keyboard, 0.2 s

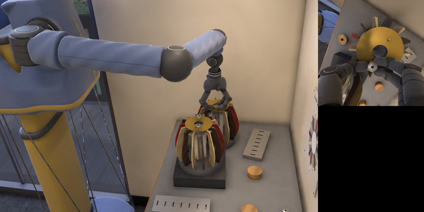R 196 854 1387, 0 100 0, 98 0 20, 13, tips 0 -18 158, 15 17 159, -15 17 159. Base. Camera 1071, -5 51 86, 100 10 0

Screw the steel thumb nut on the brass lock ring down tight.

> s1 q5 x13 thumb 0 -3 2 index 0 3 2 middle 0 3 2
